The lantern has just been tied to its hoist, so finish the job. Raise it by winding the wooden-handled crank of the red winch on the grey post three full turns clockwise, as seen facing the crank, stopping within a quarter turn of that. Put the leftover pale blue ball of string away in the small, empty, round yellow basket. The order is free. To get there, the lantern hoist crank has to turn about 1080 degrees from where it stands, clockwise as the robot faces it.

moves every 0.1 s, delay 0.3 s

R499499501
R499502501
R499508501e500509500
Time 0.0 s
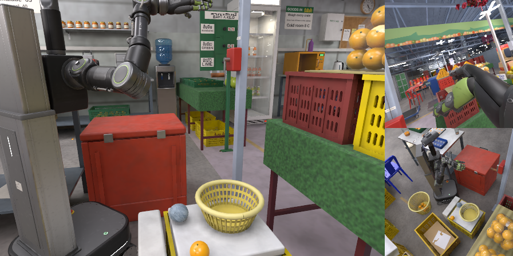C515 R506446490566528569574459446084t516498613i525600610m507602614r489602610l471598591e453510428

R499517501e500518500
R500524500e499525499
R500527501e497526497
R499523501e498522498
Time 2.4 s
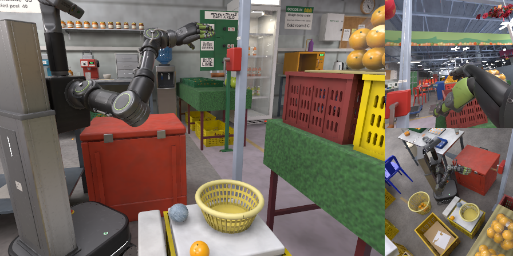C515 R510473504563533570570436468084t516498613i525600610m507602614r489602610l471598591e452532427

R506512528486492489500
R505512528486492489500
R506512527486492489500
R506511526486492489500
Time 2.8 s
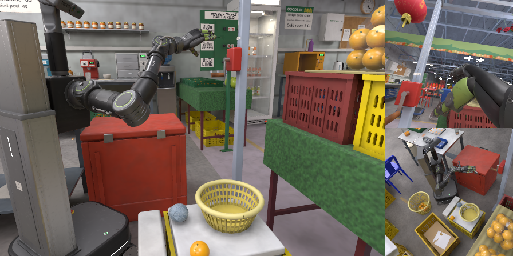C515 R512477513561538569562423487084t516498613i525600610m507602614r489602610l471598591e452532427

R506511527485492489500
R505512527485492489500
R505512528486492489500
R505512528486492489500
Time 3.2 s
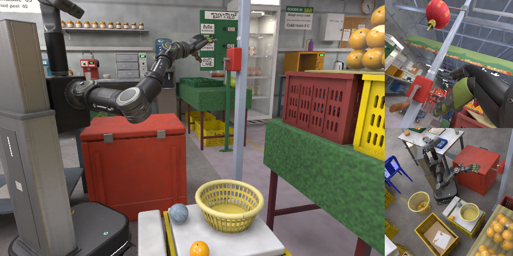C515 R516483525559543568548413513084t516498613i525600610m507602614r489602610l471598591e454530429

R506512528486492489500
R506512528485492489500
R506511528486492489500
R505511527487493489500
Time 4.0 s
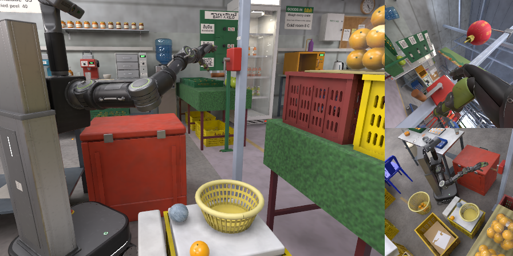C515 R521493547560552561515418555084t516498613i525600610m507602614r489602610l471598591e460522440

R500502507
R499500503499499499500
hold
hold
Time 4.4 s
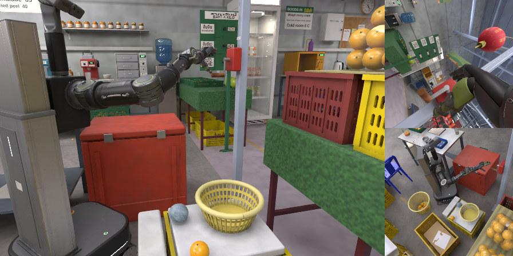C515 R523496553561553559505423564084t516498613i525600610m507602614r489602610l471598591e462520445

hold
hold
hold
R498499500
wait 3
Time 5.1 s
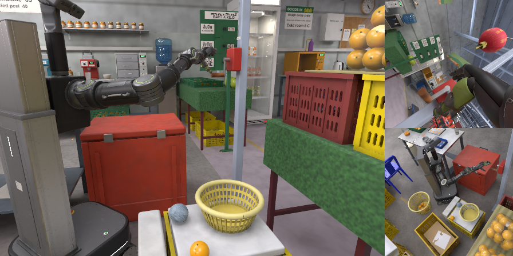C515 R523496554560553559505423564084t516498613i525600610m507602614r489602610l471598591e463520446

hold
Rr500493502l500499501
Rr499468500l500484506
Ri501500500r499448482l502458500
Rr499455460l504449479
Rr499478455l503466464
Rr500497473l502487470
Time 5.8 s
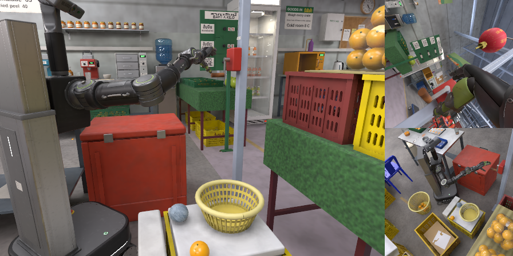C515 R522496554560553559505423564084t516498613i525600610m507602614r489597611l471596591e463520446

Rr501500492l500499484
Rr500500496
R500502503501500500500t500506500i500495501m500494500l500500497
R502508508504500501500t500511500i500490503m500489500
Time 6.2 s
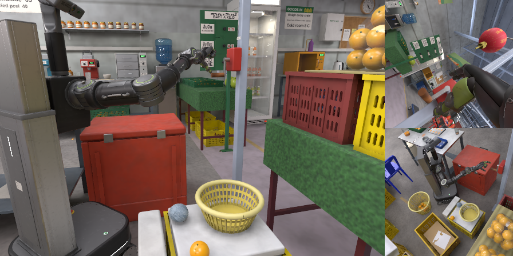C515 R522496554560553559505423564084t516498613i526600610m507602614r487546570l474544568e463520446

R505514513508500502500t500511500m500488500
R507517516510500502500t500511500i500494502m500489500e504508508
R507518518510500502500t500504500m500495500e505512511
R507518518509500502500t500503500i500496501m500496500
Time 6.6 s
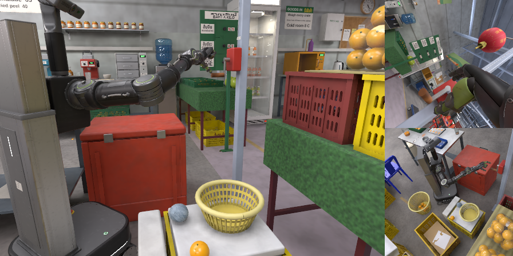C515 R523497555560552560505422562076t516503614i526595611m506597614r488546564l474543558e463520446

R505515516508499501500t500503500
R505512513507499501500i500497501
R505511512506500501500t500503500i500499500m500498500
R507511511506500501500t500500499m501500500
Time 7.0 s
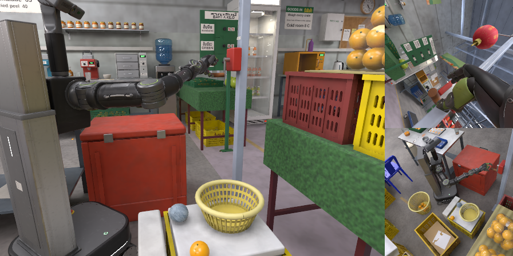C515 R526504562559546567508415552060t516512614i526589613m506587614r488546564l474543558e464523451

R508512511506500501500t500504499i500499500m500498499
R511514513507500501500t501512499i499495501m500494500r500500498l500500498
R514516516507500502500t501519497i499491501m500491499l501500498
R514514515505501501500t500496500i500501500m500503500r500500501l500501500
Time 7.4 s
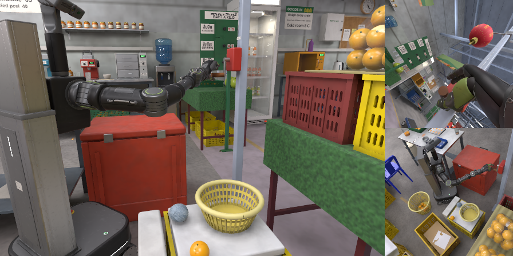C515 R528509567557541571508411544055t516515613i526586613m507585614r488546564l474543558e465532457

R511508511503501500500t499490501l500500501
R506501505
R502499502501500500500i500502500
hold
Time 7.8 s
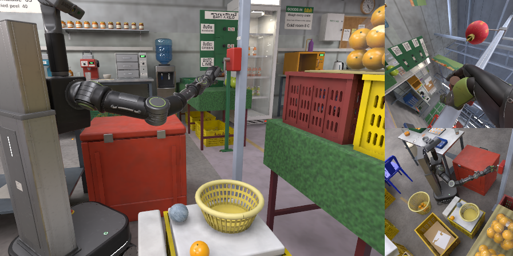C515 R534516573556536574510408537037t517527612i525581614m507579614r488546562l475544557e465542467

hold
hold
Rt500512500i500494500m500495500r500497499l500500497
Rt496504502i501494501m501496502
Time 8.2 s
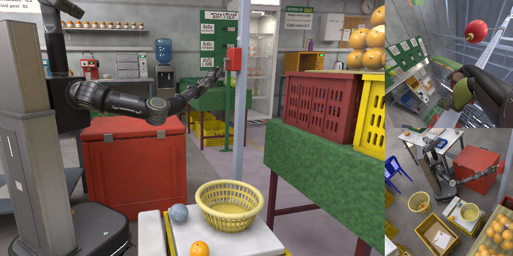C515 R536516574557534575510407535054t516515613i525585613m507586614r488546564l474544558e464542470

Rt497509500m501496501r500497499l500499497
Rt500513499i501496500m501496501r500500496
Rt502515498m500496501
Rt502513498i500496500m500496501
Rt502512498i499496500m500495500r501500498
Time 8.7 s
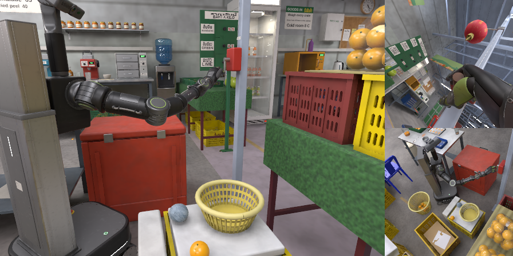C515 R536516574557535575510407535042t513523614i526580614m508581615r488543563l474543555e464542470

Rt502511498m500494500
Rt502511498i499496500m500494500
Rt503511497i500496500m499494499r500500498
Rt503511497m499493499
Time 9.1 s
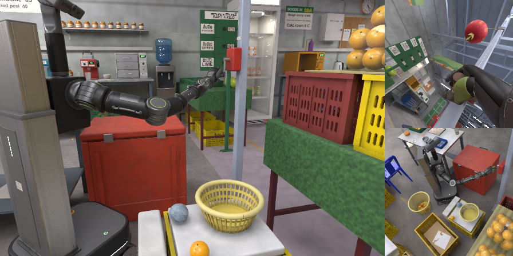C515 R536516574557535575510407535020t516539612i526575614m508576616r488544559l474543554e464542470

Rt503512496i500496500m499493499r500500498
Rt503512495i499496500m500494499r500500498
R498499500t500503500i499496500m500495500
Rt503515491i499496499m500493498
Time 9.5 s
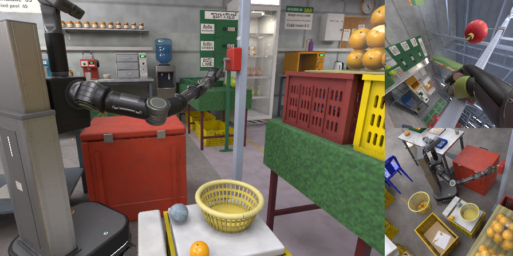C515 R536516574557535575510407535001t519552609i526571614m507568615r489544557l474543554e464542470

Rt503516490m499492497
Ri500496499
Rt502515491i500497500m499495498
Rt501512493i500498500
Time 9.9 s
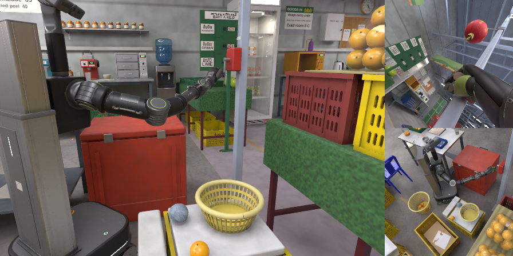C515 R536517574557535575510407535000t520555609i525568613m507564615r489544556l474543554e464543470

Rt500513493m500496499
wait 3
R496497510
R493496521
R490490534
R489482540t502513493
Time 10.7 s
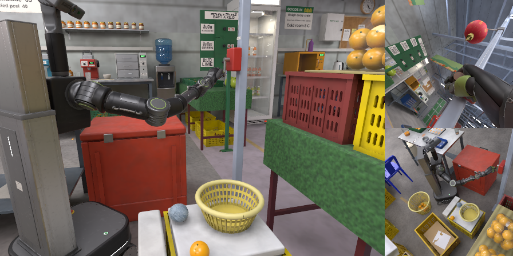C515 R536517574557534575510407535000t519554609i525568614m507563614r489545556l474543554e464543471

R488469542t501513493
R488458536t499510495
R490448526t496510495
R492444513
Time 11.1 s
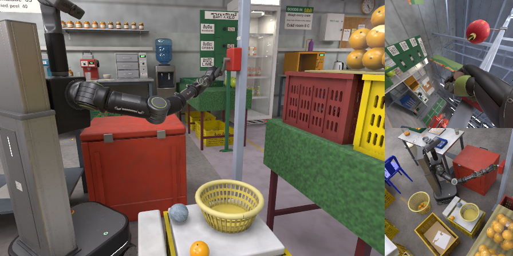C515 R534514584558534575511407534000t521555609i525568614m507563614r489544553l474543554e463542481

R495444499
R497448488
R499454475
R501457462t503513494
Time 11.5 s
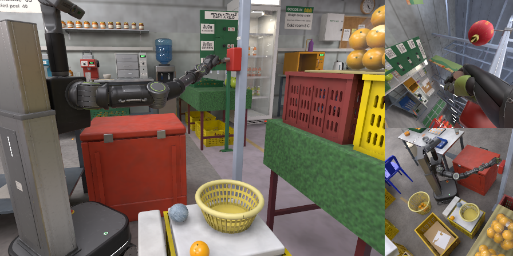C515 R533497594557534575511407534000t519552610i525567613m507563614r489544553l474543554e462527491

R503468451t503513494
R505481442i500498500e502473447
R506499441t499513494e502487446
R508515441t496510495e503503447
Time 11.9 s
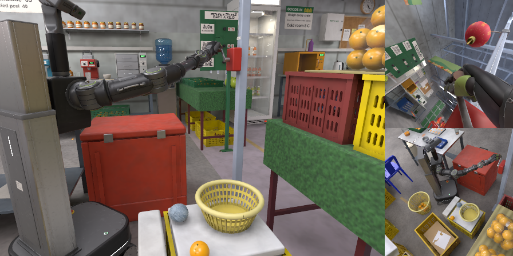C515 R535481587557533575510407534000t519551611i525566613m507562614r489544554l474543554e462512484

R508531449t495509495m499494498e504519453
R507544460t496509495
R504552476t504508496
R501559491t507508496m499494498
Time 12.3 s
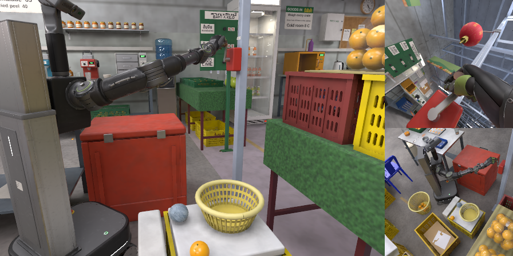C515 R538478567557533575510407534000t519553610i526568614m507564615r489544555l474543554e463507465

R498561507t507507497
R495558523t503506497
R491550538t498506497i500497499
R488540550t493507496
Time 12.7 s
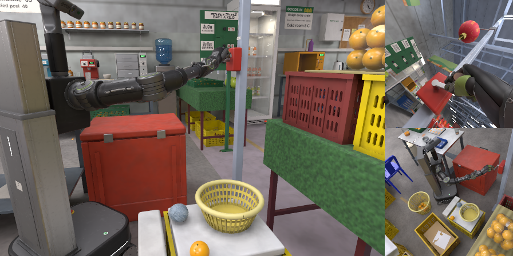C515 R540495555557533575510406534000t520554609i526568614m507565615r489544555l474543554e465519453

R485524559t498506496
R483508564t498508495
R483490561t500510495
R485474554t499510495m500496499
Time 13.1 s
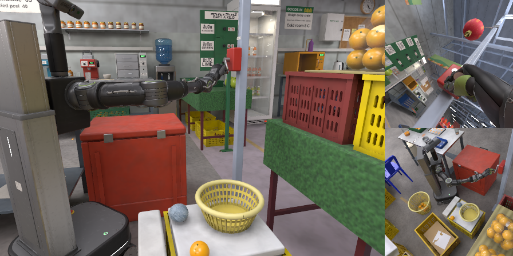C515 R538514564558533575511406533000t521554609i526567613m506564615r489544554l474543554e466523459

R488461542t499510495
R490452531t499511494r500500501
R493445517
R495442503
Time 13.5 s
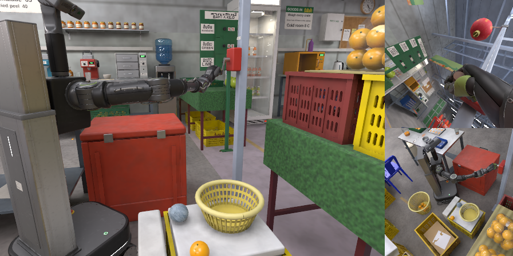C515 R534512587557533575510406534000t520554609i526567613m506564614r489544554l474543554e465521478

R497445491
R499454480
R500460474e500479482
R502464464e500474472
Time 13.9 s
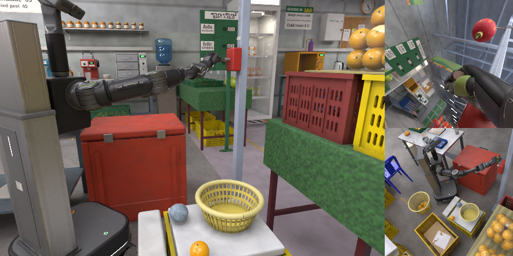C515 R533497594557534575511407534000t520554609i526567613m507563615r489543553l474543554e462514488

R504469451499499500500t501511494e500473460
R506484442t500512494m500496499e503483450
R506501441499499502500t497508496e503494446
R506518444t496508496e504507448
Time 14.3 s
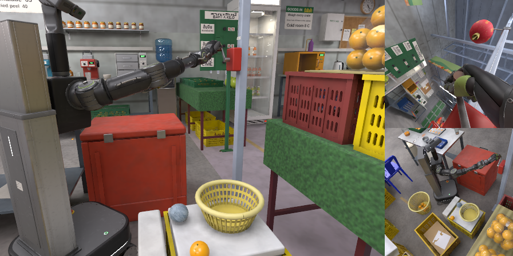C515 R535480586557534575509407535000t520553610i526566613m507562614r489544553l474543554e461507483

R505532451t496508496m499494498e504519454
R504544462m499492497e504526463
R503553477e503529474
R501559493t505506498e503526486
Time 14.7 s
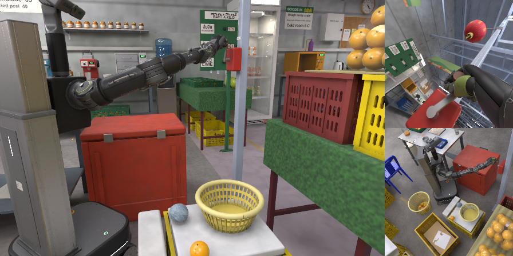C515 R538479566557534575510407535000t519553609i526566613m507564615r489544554l474543554e463505464

R498562509t508505498
R494558526
R491551541t504504498
R487537554t499504498m499494498
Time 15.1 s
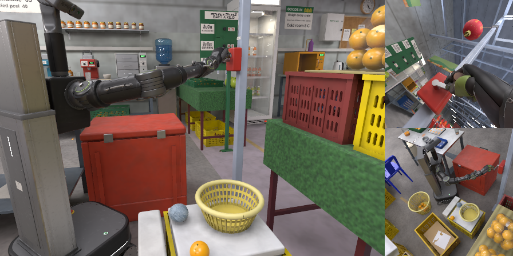C515 R540495555557533575510406534000t517555609i526567613m507566615r489543554l474543554e464515453

R484522563t494505497m500496499
R483503564t496506497
R483486560t496508496
R485470550t498509495
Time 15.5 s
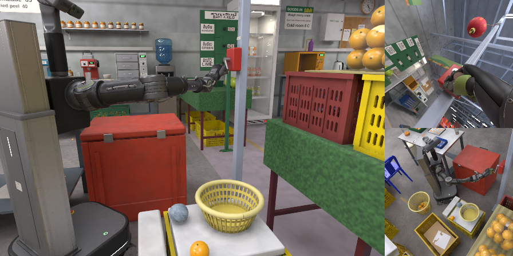C515 R538514565557534575511406534000t523554610i526567613m507563614r489543552l474543554e466518460

R488459539t498510495m500497499
R491450526m499495499
R493443515t500510495r500500501
R496442499t501510495
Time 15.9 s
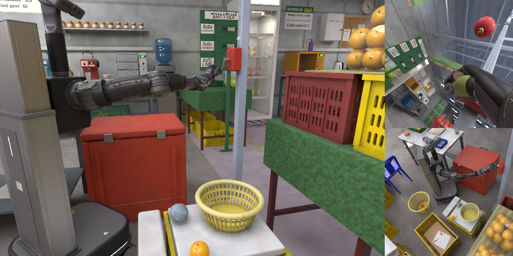C515 R533511588556534575510407534000t519553610i526566613m507563615r489543553l474543554e464515479

R499443485
R502450471
R504457458t501511495
R505471449t499511495e505486458
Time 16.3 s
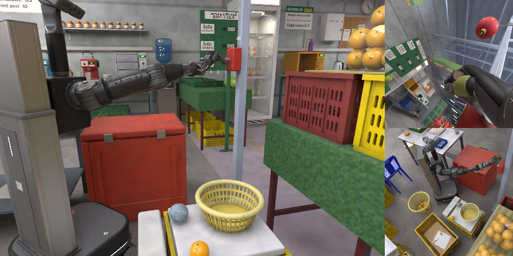C515 R532492594557534575511407535000t519552610i526566613m507563615r490543552l474543554e460509488

R506485443t498511494m500495498e503491453
R506503443t497512494e503504451
R507518444t497511494m499494498e505510450
R506533452t497511494e505519456
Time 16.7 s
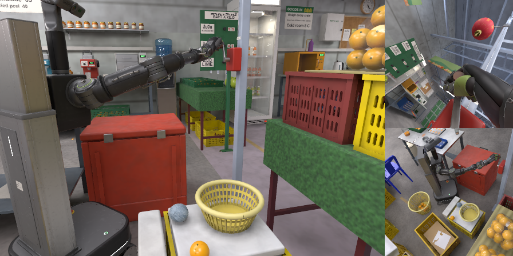C515 R536477581557534575510407535000t521551611i526566613m507561615r489543553l474543554e461502478

R505545462t499510495m499492498e504527463
R502554477t504508496e504530474
R500560492t506507497m499489497e503527485
R497561510t507505498e503516500
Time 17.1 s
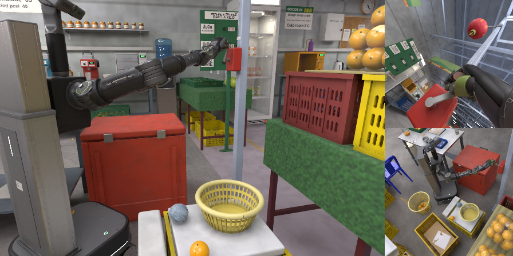C515 R539482561557534575509407535000t517554609i526566613m507565615r489543554l474543554e463507460

R494559527t504504498e504509514
R491550539t500504498
R488538549t496504498m500493498
R487523549t493506497m500495499
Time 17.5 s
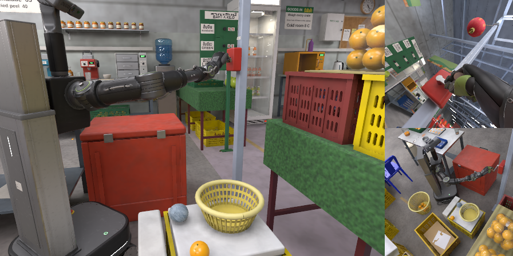C515 R540501555557533575510406534000t522556609i526568613m507566616r490543553l474543554e464516453

R487510544t497507497
R490502530t499509496r500500502
R493498515t501510495
R496497504t502511495
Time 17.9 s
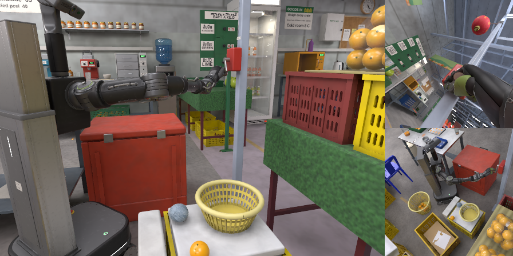C515 R538515568557534575511406534000t520553610i526567613m507563616r490542551l474543554e466517463

hold
hold
R496498501499500500500t501508496m500497499r500500501
R495498500t500502499m500499500
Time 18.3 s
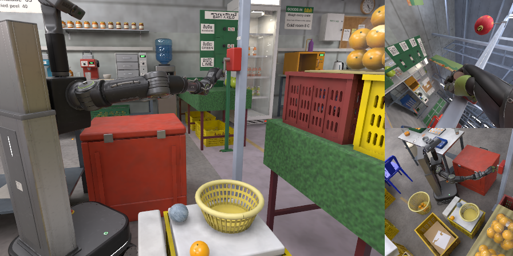C515 R536517575557534575510406534000t519553610i526566613m508564616r490542551l474543554e466516468

R492497498t500499500i500501500m500501500r500500499
R487497497t500498500i500502500r500500499
R481498495t500499499i500503500m500502499r500500499
R477499494t500500499i500503501m500503500r500500501
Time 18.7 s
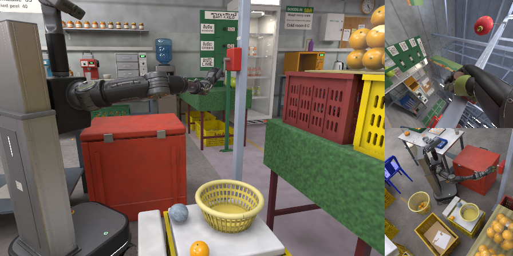C515 R536517575557533575510406533000t519552610i526566613m508565616r490542551l474543554e466516468

R471500492t499488500i500509501m499507499r499500503l500500501
R466501490499500501500t498476501i500515500m499510499r499502508
R461507484500501502500t498471501i500519499m499513499r499503510l500500501
R461515477501504504500t498475501i500520497m500515499r499503508l500500501
